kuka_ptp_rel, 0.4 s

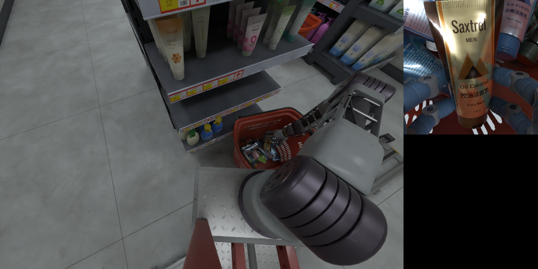R joints 42 92 76 39 26 -147, 738 -287 182, 8 31 -95, 36 88 31, 45, tips 18 -30 146, 18 31 147, -18 28 146, -18 -26 145. Torso joints 154. Base. Camera 308 193 1104, 44 2 -90, 5 -100 0

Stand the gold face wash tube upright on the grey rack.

PTP_REL {A1 0.01, A2 -1.99, A3 2.17, A4 0.22, A5 -0.14, A6 -0.26}
GRIP(30.5)
